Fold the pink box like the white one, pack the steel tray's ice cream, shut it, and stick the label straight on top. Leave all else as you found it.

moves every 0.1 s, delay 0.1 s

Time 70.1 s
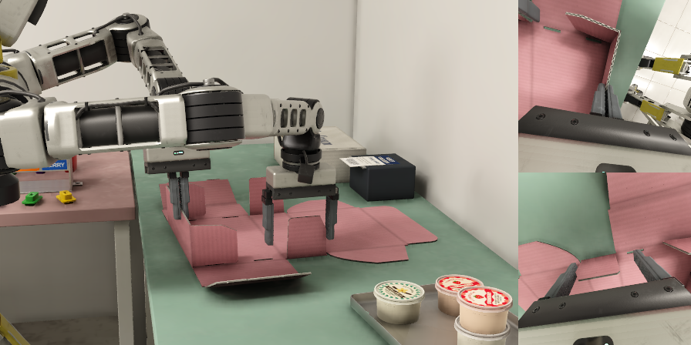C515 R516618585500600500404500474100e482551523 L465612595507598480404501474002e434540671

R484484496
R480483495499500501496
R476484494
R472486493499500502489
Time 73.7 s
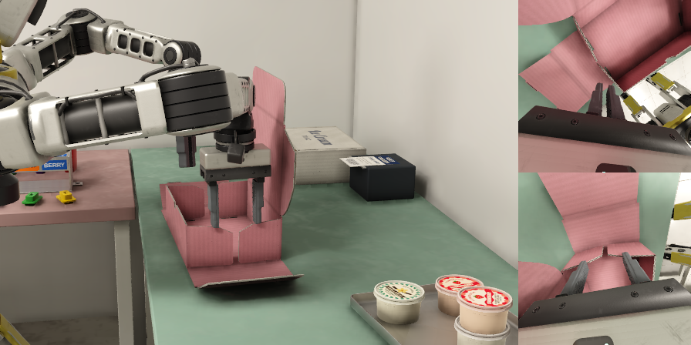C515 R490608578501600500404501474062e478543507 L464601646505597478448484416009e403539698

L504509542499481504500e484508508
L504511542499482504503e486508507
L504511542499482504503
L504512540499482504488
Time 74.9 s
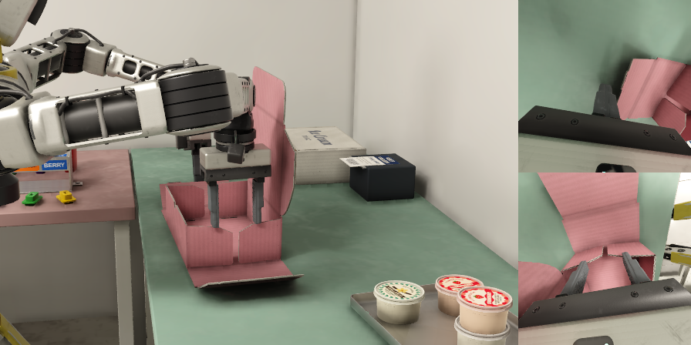C515 R490608578501600500404501474062e478543507 L467624683506597476523475406000e395550704

hold
hold
L503495490498500499500
L505489481496500499510
L506484476495500499508
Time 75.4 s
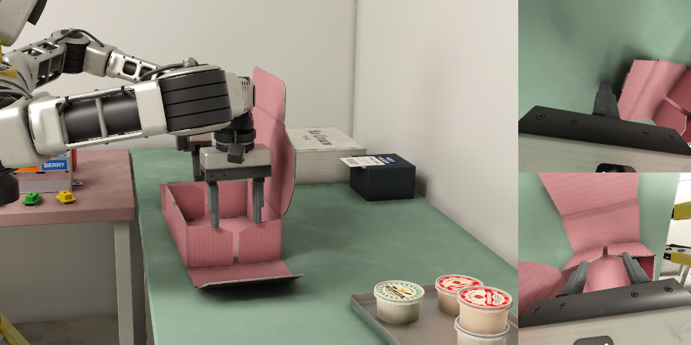C515 R490608578501600500404501474062e478543508 L467623682506597475523475406000e395550704

L507481473493500499520
L508483469492500498500
L508484470491500498533
L507485471490500498500
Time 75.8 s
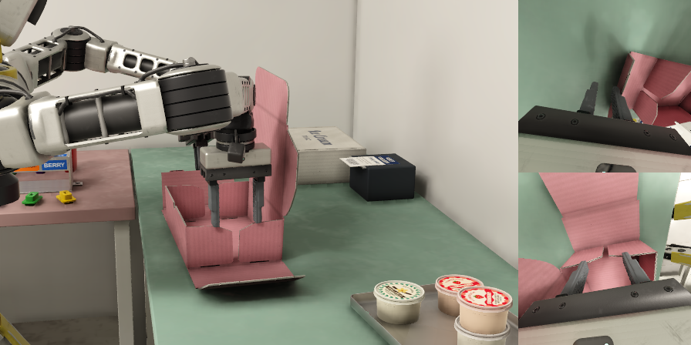C515 R490608578501600500404501474062e478543508 L470615671509594467522466409025e396549703

L507485471489501498518e505498498
L508488470489501498500
L508491469491500498503
L508495467494500498500
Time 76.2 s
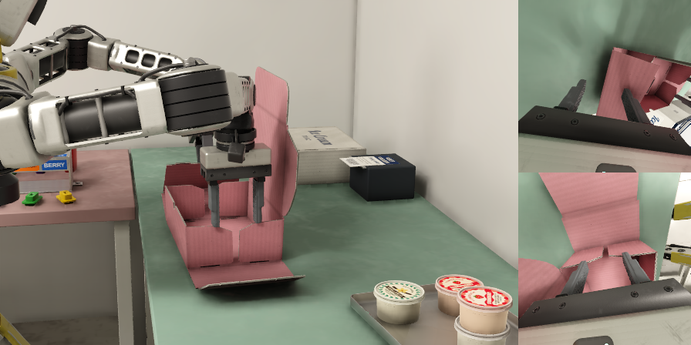C515 R490608578501600500404501474062e478543508 L473609659511587453521452415065e398549702

L509497466498500499494
L508498467e518493491
L508497470501500500496
L507499474502500499500
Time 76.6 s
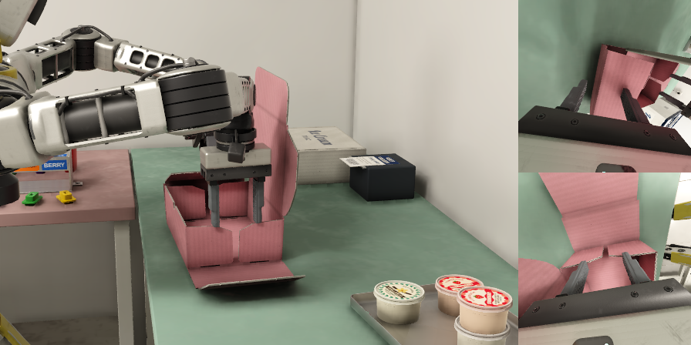C515 R490608578501600500404501474062e478543508 L477607645513585449520447418062e404548700

L506502478505500497500
L504508486510500494500
L502513494514499491497
L500516499516498490500
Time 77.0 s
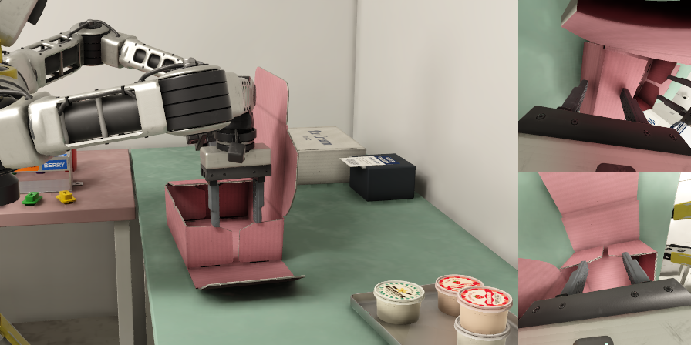C515 R490608578501600500404501474062e478543508 L479607635517588456518453414059e409544696

L500518501517498490491e508480489
L500519502517497491500e511482487
L500518504517496491486e511488489
L499515507516495490500e510500493
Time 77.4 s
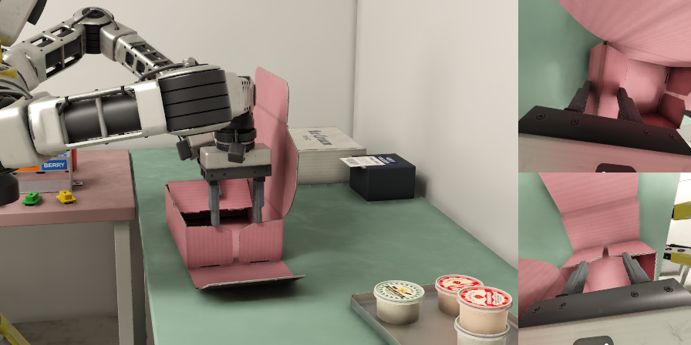C515 R490608578501600500404501474062e478543508 L479614635532592479515473405048e412537693

L499514506515495491490e511507495
L499510509515494492480e513504491
L499508510514494493490
L499506507508496496492
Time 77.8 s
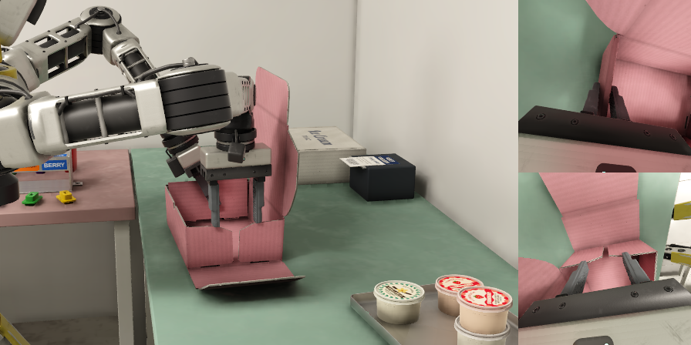C515 R490608578501600500404501474062e478543508 L478619638546589503520493402016e417537689

L500505507503498500484
L500503505501499501500
hold
hold
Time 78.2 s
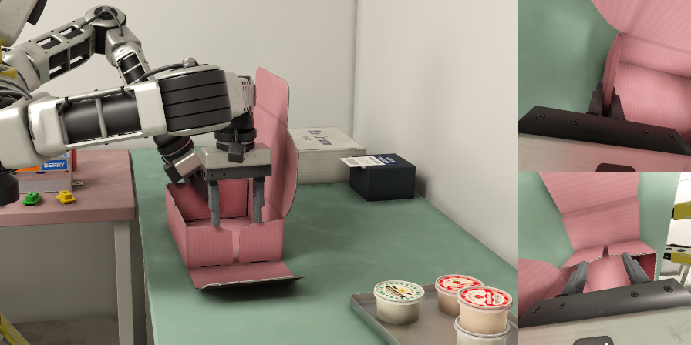C515 R490608578501600500404501474062e478543508 L478619639549586512523500403008e419537688

hold
hold
L500508503499500501508
L500513503
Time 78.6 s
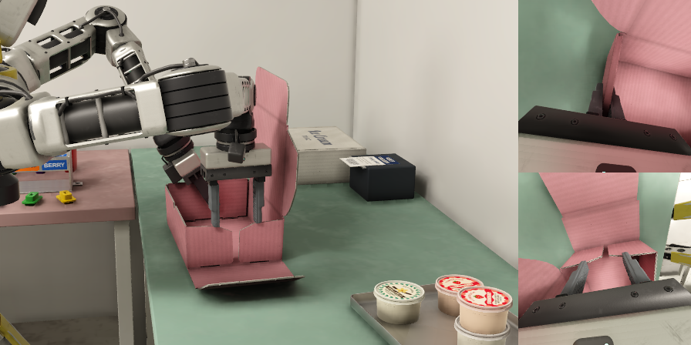C515 R490608578501600500404501474062e478543508 L478619639549586512523500403008e419537687

L500517503
L500520503500499502508
L500520503
L501519503
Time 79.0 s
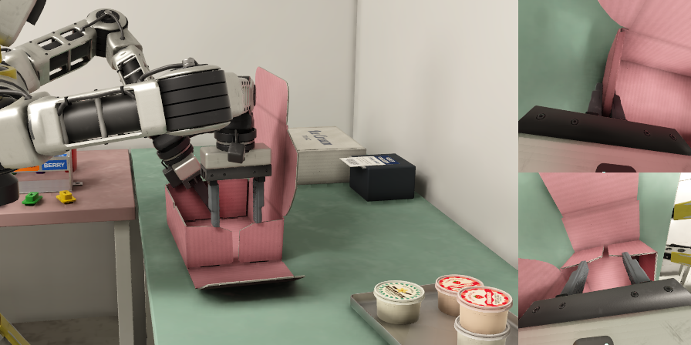C515 R490608578501600500404501474062e478543508 L478622639549586512523500403009e420539687

L501518503e502515503
hold
hold
hold
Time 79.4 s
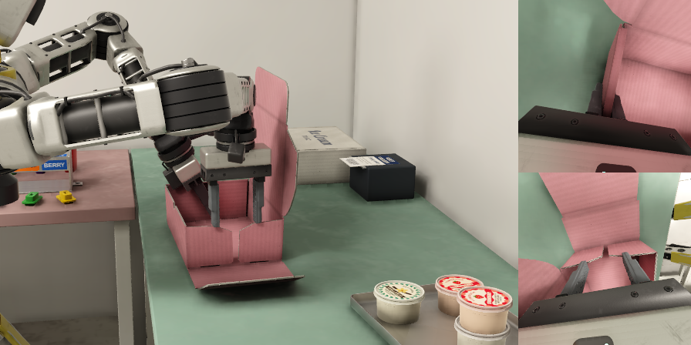C515 R490608578501600500404501474061e479543508 L477623639548587511524500403009e420540688

R502497493501494501500 L502510503500500499490
R504488485502489500490 L502506503
R506486480503485499500 L502505503
R507490476503484499488e489498474
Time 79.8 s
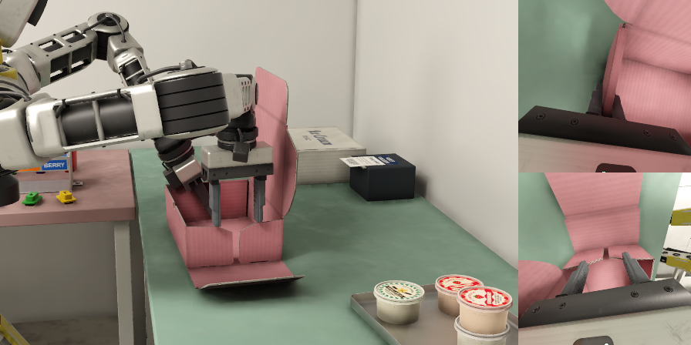C515 R490606575501600502406501466053e477543503 L477623639547587511524500403009e420540688

R508496472503483499500
R509501469503482499489
R510505468503481499500
R510506469504481498489
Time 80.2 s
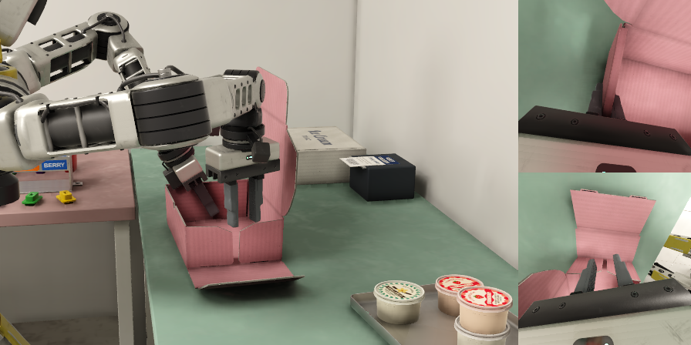C515 R494603563501600507418505443030e471544490 L477623639547587511523500403009e420540688

R510507470504481498500
R510508470503481499490
R511510470503481499500
R510511471503481498491
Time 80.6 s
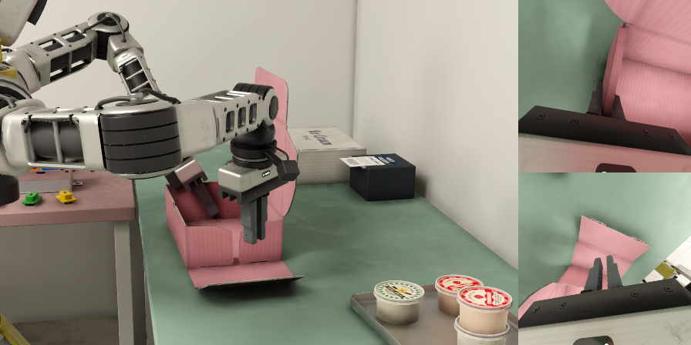C515 R498606549501599513437511423009e464549478 L477623639547587511523500403009e420540688

R509513475504481498500
R508516480504481499500
R506521486503481499500
R504525492503481498500
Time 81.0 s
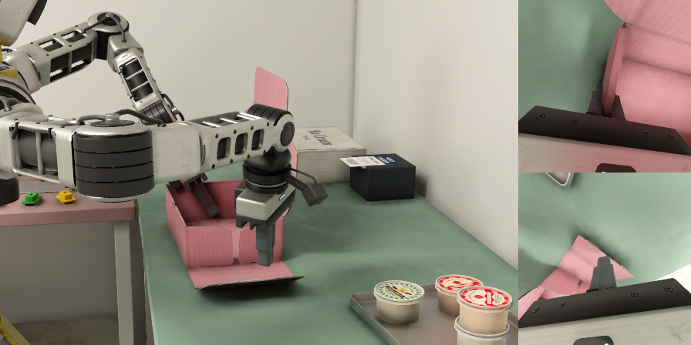C515 R502611538499598519461517409000e458554472 L477623639547587511523500403009e420540688

R503528496503481498500
R502527498503482499500
R502517500502489499500e502501502
R501506500501496499500
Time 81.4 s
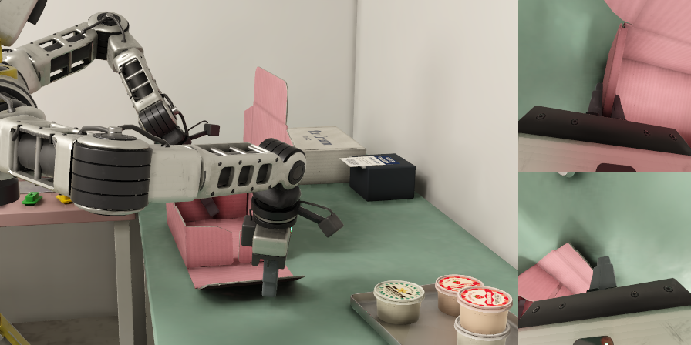C515 R503622536495597523488522403000e457557471 L477623639547587511523500403009e420540688

hold
hold
R499495508502500501500 L502504501
R498489516504500501510 L502504499501499498500
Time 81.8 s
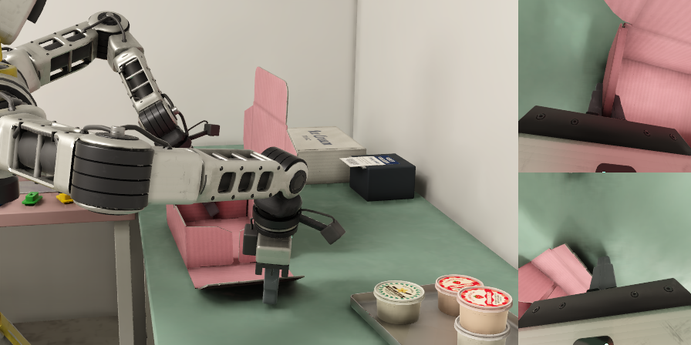C515 R503624536495597524492523403000e457557471 L477623639547587511523500403009e420540688

R496484523505500502508 L502504498
R494482527507499502517
R493484530508499502500
R493484529509500502527
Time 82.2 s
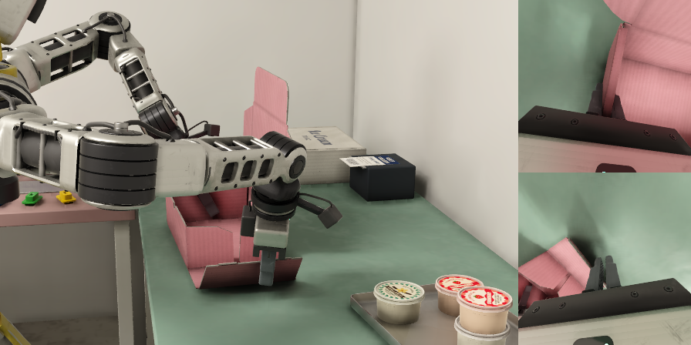C515 R501617544492595531492530405020e459556473 L477623639547587512524501403009e421540687

R493484530510497502500
R494485530511494500519
R493488531512491498500e506498507
R493491531511488496500
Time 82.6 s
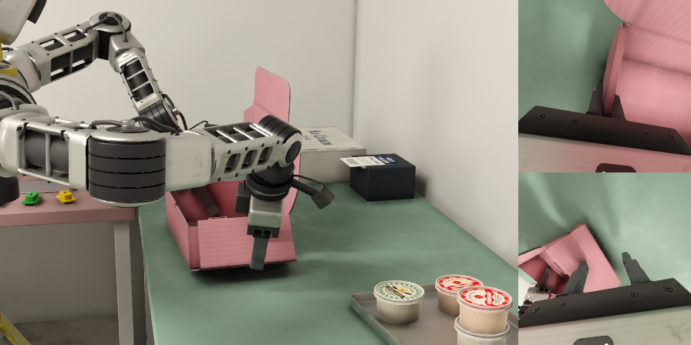C515 R498610557489589544496543410066e461556475 L477623639547587513525501403009e421540687

R492494533507486493500
R491497535504486492496
R491497533502490495500
R493498530500496498497
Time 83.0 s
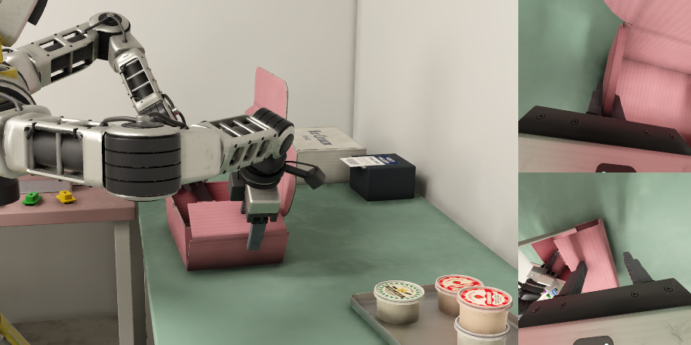C515 R495607571488585552517553417063e466555480 L478623639547587512523501403009e420540687

R494499526498500497500
R495502522497500495500
R497507514494500490500e508490514
R499513506491501485497
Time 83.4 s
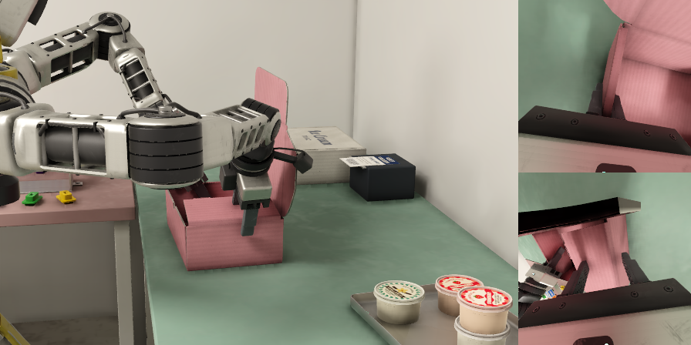C515 R492606582490586550522551417060e471554488 L478623639547587512523500403009e420540687

R499517502490502484500 L501504501500499498500
R499521501490502484491
R500521499490503484500
R499520499491503484490
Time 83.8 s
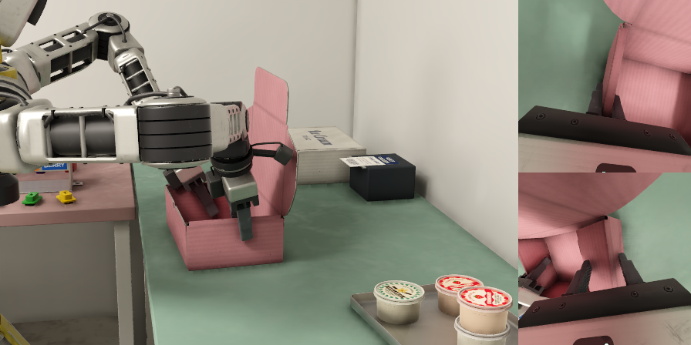C515 R492612583513592536530531410049e474549493 L477623639547587512524501403009e420540688

R501518496491504485485
R500517495491505486474
R501514494491505487500
R499512496492505490491
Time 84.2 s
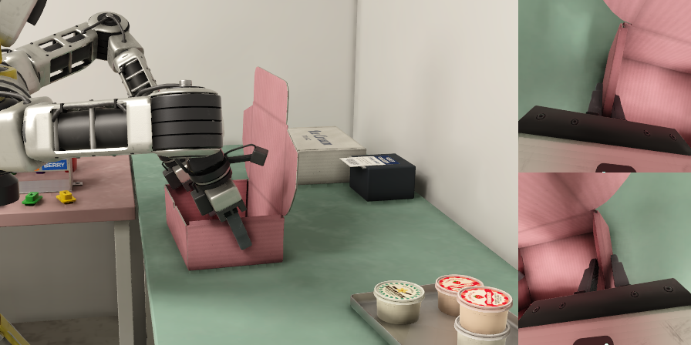C515 R493617580539590521528510404019e477548500 L477623639547587512524501403009e420540688

R499511496495503495492
R499510498498501500494
R499510499500500502495
R499509499500500502495
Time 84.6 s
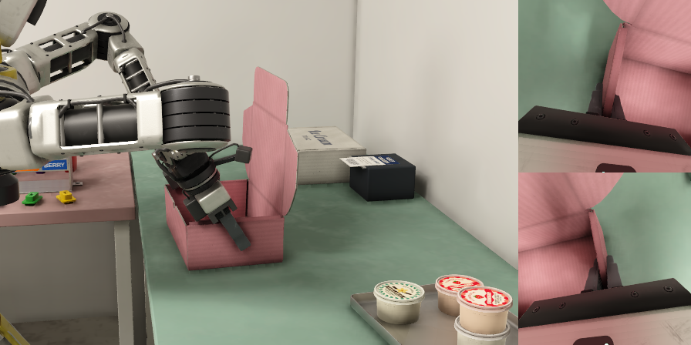C515 R493618579550586512524500403009e479548505 L477623639547587512524501403009e420540688

hold
hold
hold
R499514500499500502508
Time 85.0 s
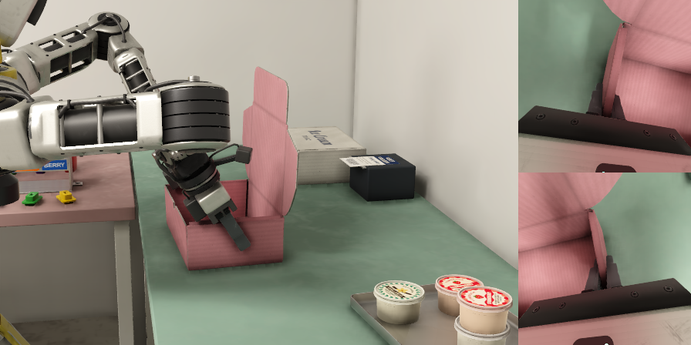C515 R493618579550586512524500403008e479548505 L477623639547587512524501403009e420540688

R499519500
R499523499500500502508
R499522500
R499520500500500503508
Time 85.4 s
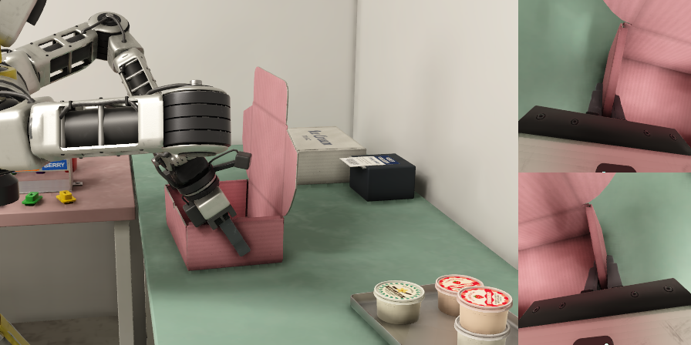C515 R493621579550585512524500403009e479550505 L477623639547587512524501403009e420540688

R500521500
R501519500500499500500
hold
hold
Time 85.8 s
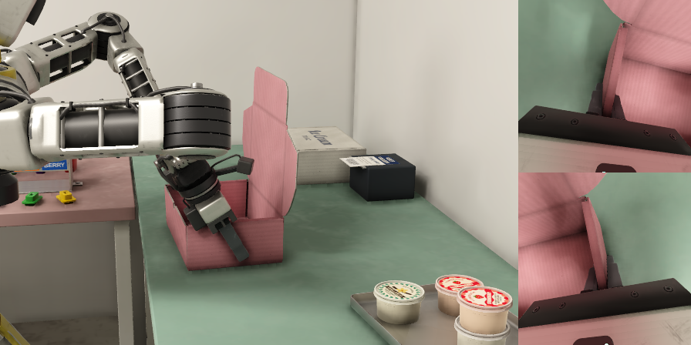C515 R492623578548587511523500403010e479550506 L477623639547587512524501403009e420540688

hold
R501517501501499499518 L503504499500500498519
hold
hold
hold
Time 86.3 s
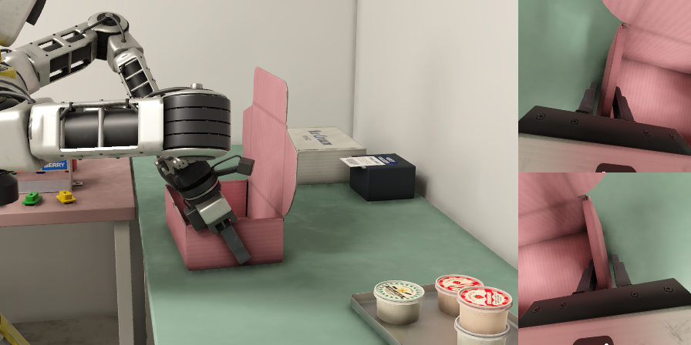C515 R492623579546588513524501403027e479550505 L477623639548587512524500403028e420540688

R502510499 L501501500500501498500
R497491497e499491503 L496482499501507497500
R493469495 L490462499501513495500
R491452492 L488452501501516493500e463477517
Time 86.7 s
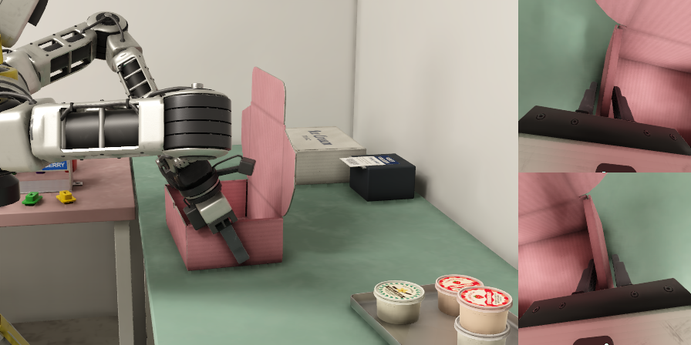C515 R491622579545588513525501403027e479549505 L477620638549587509519499402028e418539689

R493453487500502497506 L489456503501517494503e460481517
R499464479499503499500 L492466507501517495500e460490517
R505474469499503500508 L494474511501517494500e459501518
R511483459500504500500 L496482515501517494500e460513519
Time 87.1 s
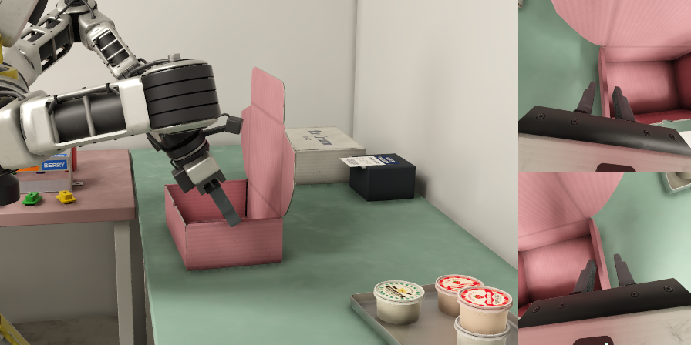C515 R489603573548587511523500403033e474539497 L472602640557582496494500400031e401531697

R516491452500505501507 L498487517501518495503e462523518
R521495452500506501500 L499490519501518495500e464526515
R527496454500507501506 L498491519501518494500e466523511
R533498459500508501500 L498490519501518494500e469520508
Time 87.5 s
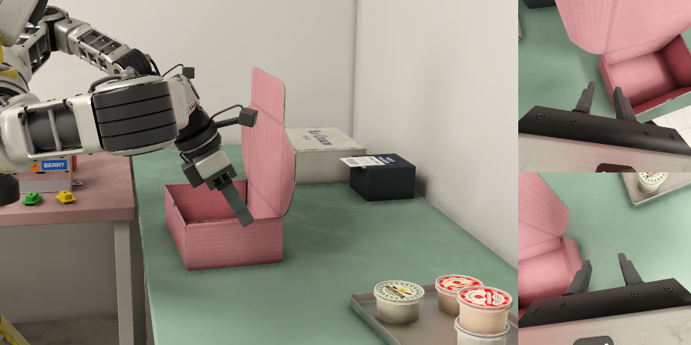C515 R495598554548587508516501401048e462543478 L470595647561577481468503405034e384539704

R538499463500509501505 L498490519501518495504
R543499467499510501500 L499491520501518495500
R546498469499510501505 L499490519501518494500
R547499471500510501500 L500490517501518494500
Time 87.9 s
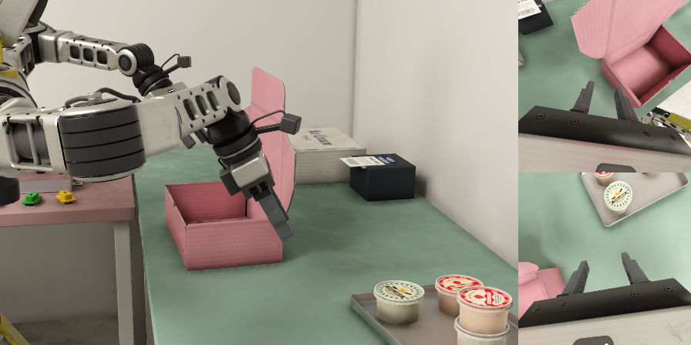C515 R511597537547588502503501400059e455547471 L469590655560572466445507417038e372547706

R547499471500511501505 L503491514501518494500
R547499471500511501500 L509491511501518494500
R547499471500510501506 L515491507501518494503
R547499471500510500500e516494517 L520490503502518494500
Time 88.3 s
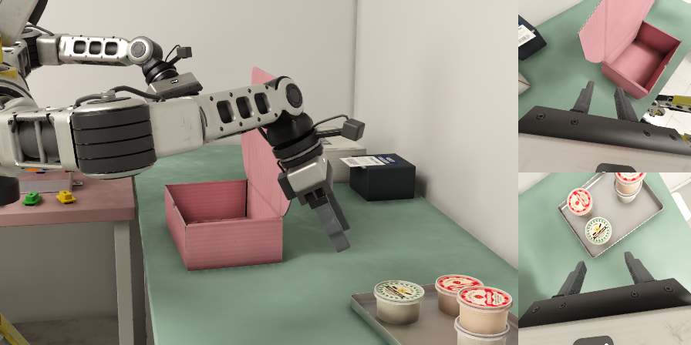C515 R532596524545589495487501401069e459547474 L471586662555567451426513434038e371550707

R547499471500510500505 L523490501501518495500
R548498471500510501500 L524491500501518495500
R546498473500510501505 L524492500501517494500e534495494
R541498476499509500500 L521492500501515495500e530496493
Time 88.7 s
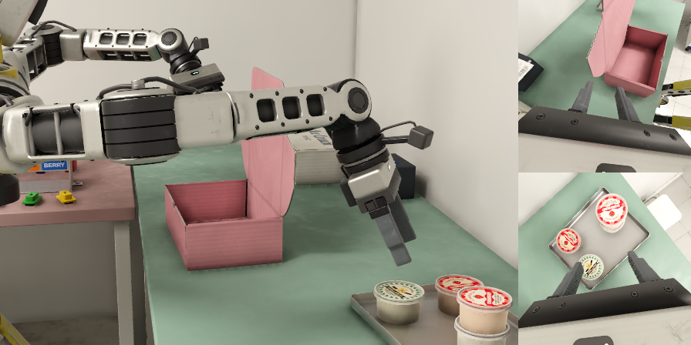C515 R552595511542590489472501404080e466545482 L480581663545564438412520457041e384547706

R535499479499508500500 L518493500501513495500e529496492
R529500484500506500500 L515494500500511496500e523500493
R517500492500504500500 L508497500500506498500e512501496
hold
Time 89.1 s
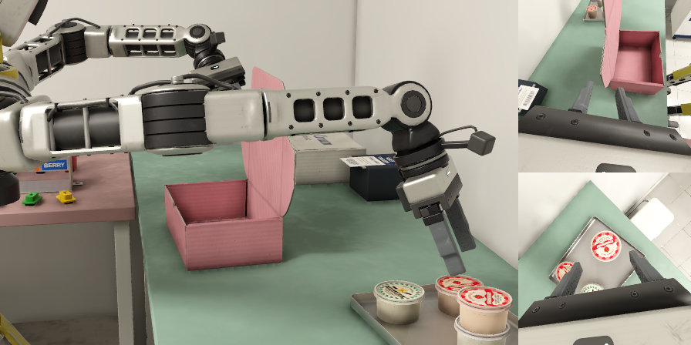C515 R567595501539591484461500408085e475547496 L488578663536562430407527475041e396546703

hold
R500499501
R502504500
R506516496
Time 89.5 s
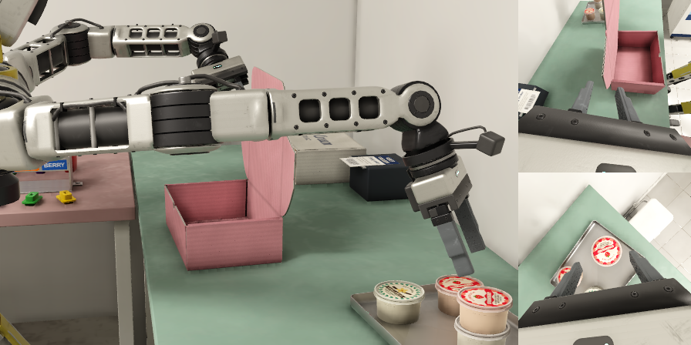C515 R569595501539591483460500408085e476547499 L489578663536562430407527477041e397546702

R510526494
R511529493
R509525496
R505520497
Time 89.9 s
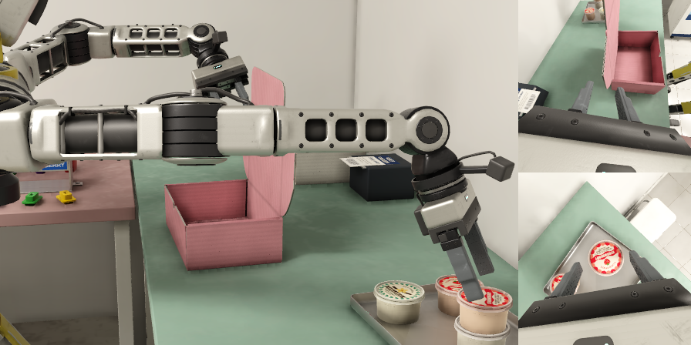C515 R572604499538591483460500408085e479553504 L489578663536562430407527477041e397546702

R503514499
R501507499
hold
hold
